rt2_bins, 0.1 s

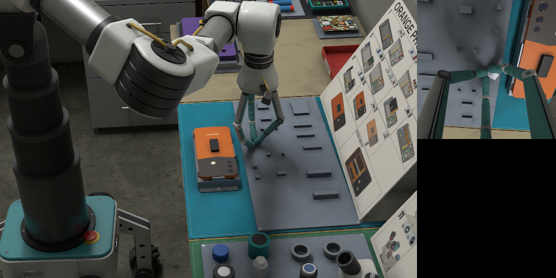R 496 -144 12, 0 0 -100, -92 38 0, 4, tips 0 -4 198, 11 3 199, -10 4 199. Base. Camera 343 -1325 958, 3 78 -62, 100 -5 0

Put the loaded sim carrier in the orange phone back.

0 128 128 130 128 128 128 255 128 128 128 128 128 128 128 128 128 128 128 128
